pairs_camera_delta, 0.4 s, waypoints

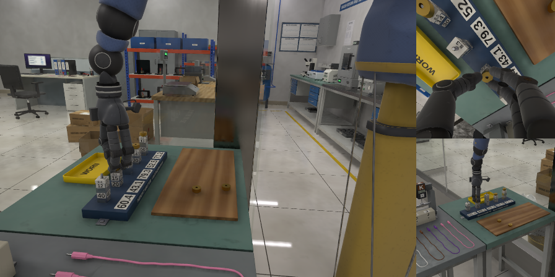R -251 64 691, -3 95 30, 68 24 -69, 12, tips 0 -18 176, 15 17 177, -15 15 178. Base. Camera 373, 3 -95 -31

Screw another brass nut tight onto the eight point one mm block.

position x=+2 y=-1 z=+1 rotation rx=-1.5 ry=+47.0 rz=+15.1 grip=-12 thumb thumb_x=+0 thumb_y=+12 thumb_z=-4 index index_x=+0 index_y=-10 index_z=-4 middle middle_x=+0 middle_y=-9 middle_z=-3 | base forward=+0 left=+0 turn_left=+0.0
